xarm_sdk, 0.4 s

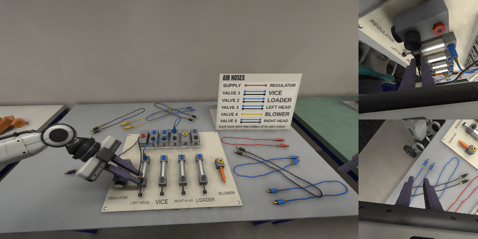R 271 -462 196, -17 30 -94, 87 50 0, 27. L 321 147 70, -16 -66 -73, 97 -24 0, 12. Base. Head -1 44. Camera 152 -1 516, 72 -1 -69, -1 -100 0
right.set_servo_cartesian([270.7, -461.7, 195.6, 179.9, -20.0, 120.1])
right.set_gripper_position(177)
left.set_servo_cartesian([321.2, 146.5, 70.2, 180.0, 43.0, 76.3])
left.set_gripper_position(83)
base.move(0.0, 0.0, 0.0)
head.move(-0.8, 43.7)

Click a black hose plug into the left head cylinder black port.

right.set_servo_cartesian([271.0, -461.7, 195.8, 180.0, -20.0, 120.1])
left.set_servo_cartesian([322.4, 146.6, 69.7, 180.0, 43.1, 76.2])
left.set_gripper_position(0)
